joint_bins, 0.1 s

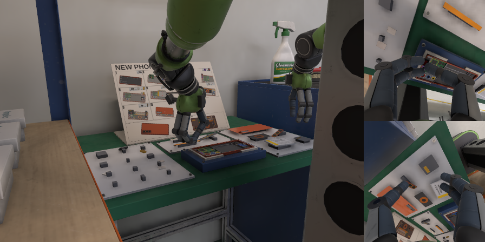R joints 13 -32 109 -17 -40 -153, 297 -291 87, 0 0 -100, -87 50 0, 65, tips 0 -42 146, 12 40 147, -12 40 147. L joints -15 -21 95 43 -56 105, 322 88 49, 2 -5 -100, 33 -94 5, 0, tips 0 9 129, 12 -9 132, -12 -6 129. Torso joints 824. Base. Camera -282 428 271, 87 -44 -23, -46 -89 -2

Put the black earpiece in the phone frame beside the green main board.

128 128 128 128 128 128 132 128 128 128 128 128 128 128 128 128 127 129 126 128 130 128 0 128 128 128 128 128 128 128 128 128 128 128 128 128
